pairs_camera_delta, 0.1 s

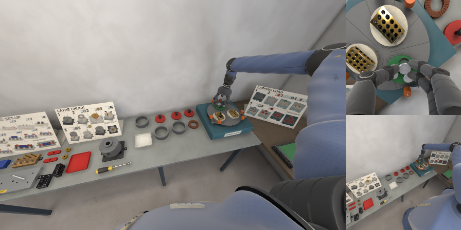R 429 -105 1050, 1 68 73, -81 -42 40, 20, tips 0 -21 176, 15 22 178, -15 21 177. Base. Head -12 46. Camera 857, 0 -69 -72

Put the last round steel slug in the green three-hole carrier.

position x=+0 y=+13 z=+13 rotation rx=-0.1 ry=-0.4 rz=+0.4 grip=-15 thumb thumb_x=+0 thumb_y=+19 thumb_z=-8 index index_x=+0 index_y=-17 index_z=-6 middle middle_x=+0 middle_y=-14 middle_z=-5 | head pan=+0.2 tilt=+0.1
